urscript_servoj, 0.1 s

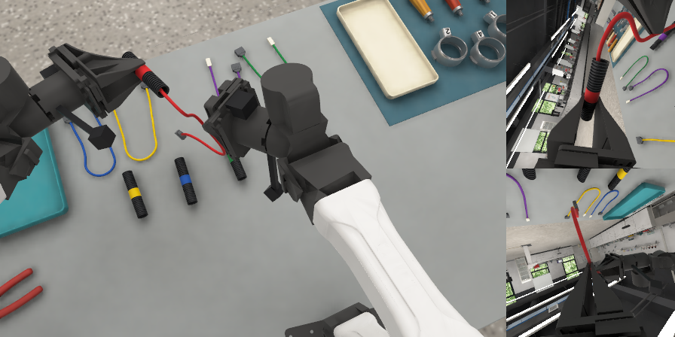R joints 12 -14 118 13 59 -9, 423 -142 214, 64 66 -40, -68 72 10, 3. L joints 25 25 93 -19 57 96, 518 -55 260, 52 -84 -12, -22 1 -97, 20. Camera 154 -147 760, 32 -8 -94, -22 -98 1
servoj([0.2019, -0.2369, 2.0637, 0.2350, 1.0301, -0.1607]) # right
rq_move(244) # right
servoj([0.4329, 0.4279, 1.6295, -0.3368, 0.9904, 1.6775]) # left
rq_move(185) # left

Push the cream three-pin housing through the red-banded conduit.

servoj([0.1996, -0.2536, 2.0830, 0.2287, 1.0301, -0.1615]) # right
rq_move(255) # right
rq_move(201) # left
